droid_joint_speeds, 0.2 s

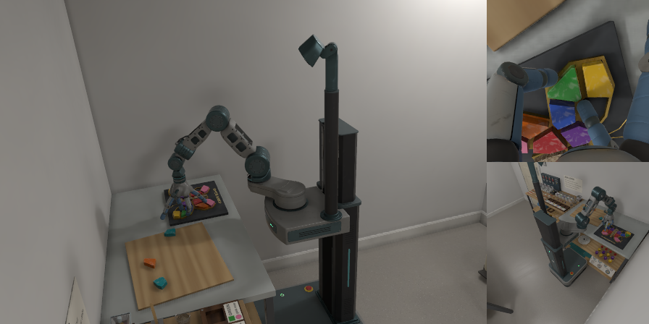R joints 51 -34 29 111 0 40 51, 519 -241 41, 0 0 -100, 37 -93 0, 43, tips 0 -30 158, 115 0 146, 0 31 158, -114 0 146. Torso joints 573. Base. Camera 544 1518 1042, -17 -90 -41, -97 22 -8

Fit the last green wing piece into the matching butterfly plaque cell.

[-0.05, -0.03, -0.18, 0.01, 0.00, 0.18, -0.05, 0.67, 0.000, -0.009, 0.000, 0.027, 0.000, -0.023, 0.000, 0.007, 0.000, -0.026, 0.000, -0.023, 0.000, 0.000, 0.000, 0.00]
